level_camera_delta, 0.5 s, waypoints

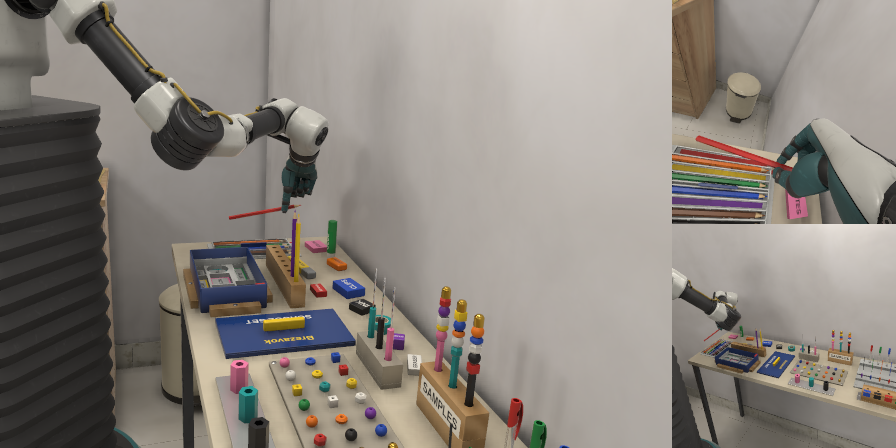R -95 397 1414, -18 98 -7, 1 7 100, 0, tips 16 38 124, 16 56 125, 7 45 62, -10 42 56, -22 42 51. Base. Camera 494, 2 29 96, 100 -5 0

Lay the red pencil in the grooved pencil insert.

R466548516503472523500t501510497i502490496r500500500l501500500 B500500500
